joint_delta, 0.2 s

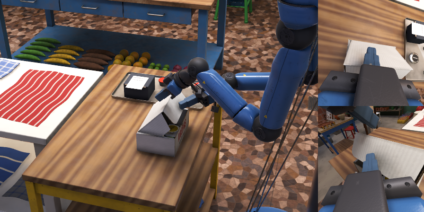R joints -13 -18 105 -109 33 105, 470 -8 167, 69 69 -21, 71 -71 0, 0. L joints -24 2 117 -10 -76 23, 547 44 222, 68 -13 -72, -5 -99 12, 0. Torso joints 736. Base. Camera 64 1581 1184, 26 -81 -53, -96 -29 -1

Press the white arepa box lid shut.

R500501499497500502501 L537570424584437465501 B500500500
